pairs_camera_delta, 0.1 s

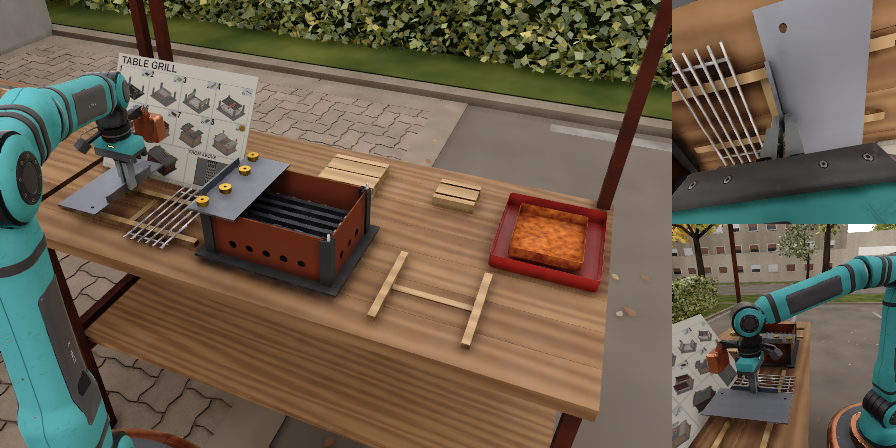R -485 -97 1360, 2 81 58, -92 -22 34, 5. Base. Camera 796, 0 -81 -59

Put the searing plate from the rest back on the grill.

position x=-1 y=-2 z=-3 rotation rx=+0.5 ry=-0.8 rz=+1.1 grip=-4 | base forward=+0 left=+0 turn_left=+0.0
